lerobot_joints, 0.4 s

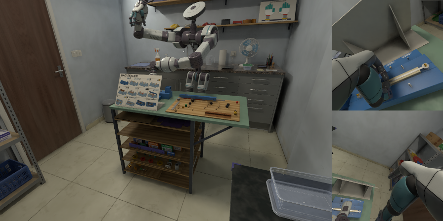R joints 114 47 -57 104 -104 107 -131, 649 -221 1495, 0 0 -100, 100 0 0, 119, tips 21 -14 152, 30 130 154, 6 130 155. L joints 82 12 -95 94 34 -95 109, 662 -123 889, 0 1 -100, -91 -41 0, 0, tips 24 -46 133, 28 -68 135, 9 -55 81. Torso joints 543. Base. Camera 1834 1043 1395, -70 -58 -41, -63 78 -4
{"right_j1.pos": 113.6, "right_j2.pos": 47.3, "right_j3.pos": -56.8, "right_j4.pos": 104.0, "right_j5.pos": -104.2, "right_j6.pos": 106.5, "right_j7.pos": -130.6, "right_grip.pos": 100, "right_thumb_x.pos": 21.3, "right_thumb_y.pos": -13.6, "right_thumb_z.pos": 151.9, "right_index_x.pos": 30.0, "right_index_y.pos": 129.6, "right_index_z.pos": 153.6, "right_middle_x.pos": 5.7, "right_middle_y.pos": 130.3, "right_middle_z.pos": 154.5, "left_j1.pos": 81.6, "left_j2.pos": 12.0, "left_j3.pos": -94.7, "left_j4.pos": 93.5, "left_j5.pos": 33.8, "left_j6.pos": -95.2, "left_j7.pos": 108.8, "left_grip.pos": 0, "left_thumb_x.pos": 24.1, "left_thumb_y.pos": -45.5, "left_thumb_z.pos": 133.3, "left_index_x.pos": 27.6, "left_index_y.pos": -68.1, "left_index_z.pos": 135.2, "left_middle_x.pos": 8.8, "left_middle_y.pos": -54.8, "left_middle_z.pos": 81.4, "t1.pos": 542.9, "forward.pos": 0.0, "left.pos": 0.0, "turn_left.pos": 0.0}

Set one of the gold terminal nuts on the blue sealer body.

{"right_j1.pos": 113.6, "right_j2.pos": 47.3, "right_j3.pos": -56.8, "right_j4.pos": 104.0, "right_j5.pos": -104.2, "right_j6.pos": 106.5, "right_j7.pos": -130.6, "right_grip.pos": 100, "right_thumb_x.pos": 21.2, "right_thumb_y.pos": -13.5, "right_thumb_z.pos": 151.9, "right_index_x.pos": 30.0, "right_index_y.pos": 129.5, "right_index_z.pos": 153.6, "right_middle_x.pos": 5.7, "right_middle_y.pos": 130.2, "right_middle_z.pos": 154.5, "left_j1.pos": 81.6, "left_j2.pos": 12.0, "left_j3.pos": -94.7, "left_j4.pos": 93.5, "left_j5.pos": 33.8, "left_j6.pos": -95.2, "left_j7.pos": 108.8, "left_grip.pos": 5, "left_thumb_x.pos": 24.1, "left_thumb_y.pos": -38.5, "left_thumb_z.pos": 133.3, "left_index_x.pos": 26.4, "left_index_y.pos": -77.1, "left_index_z.pos": 135.2, "left_middle_x.pos": 8.8, "left_middle_y.pos": -54.4, "left_middle_z.pos": 90.6, "t1.pos": 542.9, "forward.pos": 0.0, "left.pos": 0.1, "turn_left.pos": 0.0}
